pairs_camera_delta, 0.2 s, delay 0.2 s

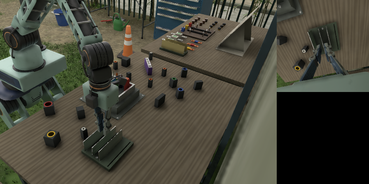R -121 125 745, -4 80 60, 83 37 -43, 14. Base. Camera 660, 5 -80 -60

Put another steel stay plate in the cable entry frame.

position x=+0 y=+2 z=+1 rotation rx=-0.1 ry=+0.0 rz=+0.0 | base forward=+0 left=+0 turn_left=+0.0
